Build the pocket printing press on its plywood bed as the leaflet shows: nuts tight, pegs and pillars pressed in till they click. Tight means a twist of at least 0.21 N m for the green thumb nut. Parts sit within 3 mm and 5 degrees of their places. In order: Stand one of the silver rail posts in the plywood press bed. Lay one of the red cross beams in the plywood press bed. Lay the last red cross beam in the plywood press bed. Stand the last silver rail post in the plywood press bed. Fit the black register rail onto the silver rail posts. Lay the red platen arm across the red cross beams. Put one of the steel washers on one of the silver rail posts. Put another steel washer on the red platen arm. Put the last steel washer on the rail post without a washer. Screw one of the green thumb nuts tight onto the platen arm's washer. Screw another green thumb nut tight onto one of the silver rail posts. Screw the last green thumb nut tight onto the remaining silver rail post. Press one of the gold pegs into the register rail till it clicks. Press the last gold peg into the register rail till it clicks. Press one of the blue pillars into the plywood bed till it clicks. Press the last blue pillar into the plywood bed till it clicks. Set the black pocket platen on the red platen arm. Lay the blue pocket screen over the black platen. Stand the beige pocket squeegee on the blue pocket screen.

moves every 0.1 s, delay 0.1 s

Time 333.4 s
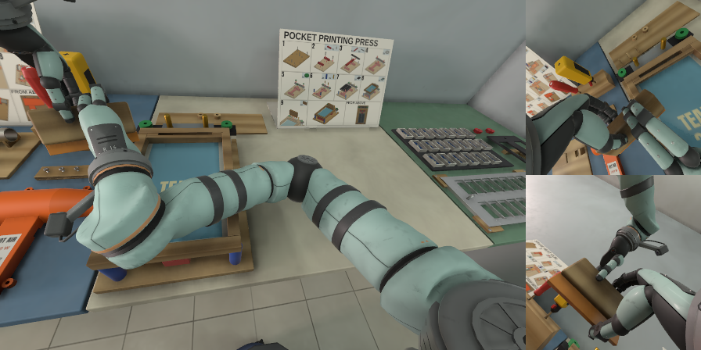C547 R442552319456546577480411542062t513500604i520574605m506574605e527571314 L432547318520589458541454422017t513476604i520446605m505446605e406507248 E474533

Rt500499500i500502500m500502500
Rt500498500i500503500m500503500
Rt500495500i500507500m500507500
Rt500495500i500507500m500508500
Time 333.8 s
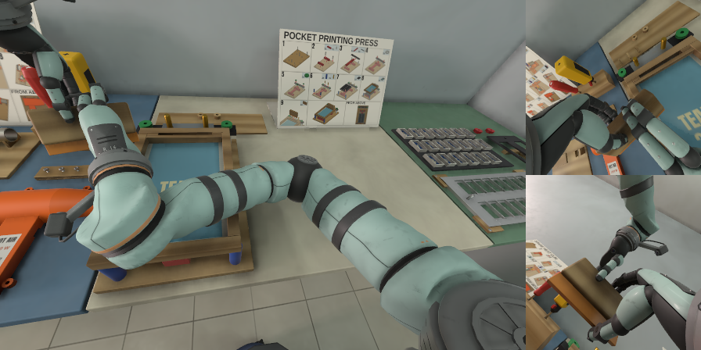C547 R442552319456546577480411542067t513497604i520577606m506577605e527571314 L432548318520589458541454422017t513476604i520446605m505446605e406507248 E474533

Ri500505500
Rt500501500
R503498499
R512497501
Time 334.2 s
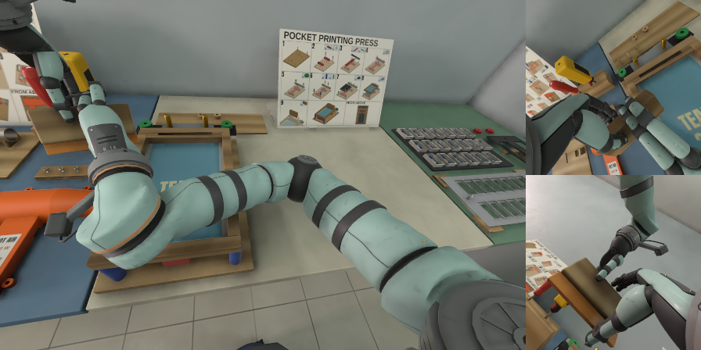C547 R442552319456546577480411542079t513493604i520584606m506584605e527571314 L432548318520589458541454422017t513476604i520446605m505446605e406507248 E474533

R522496504
R528496506
R531495507e528500508 L502498500501500500500
R534495508498501499500e531498508 L505500503504501501500
